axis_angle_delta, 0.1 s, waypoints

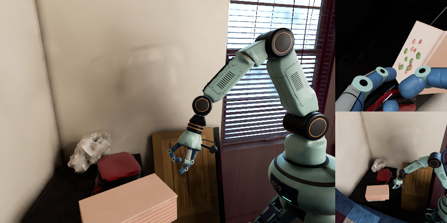R 525 9 134, 39 16 -91, 89 20 42, 9, tips 0 0 147, 16 9 108, -16 9 108. Camera 702 570 492, -22 -95 -22, -97 23 -2

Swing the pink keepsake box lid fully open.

position: 1.1 1.0 -1.1; rotation: -0.58 -0.33 0.75 2.9; index: 0.1 0.0 0.0; middle: -0.1 0.0 0.0
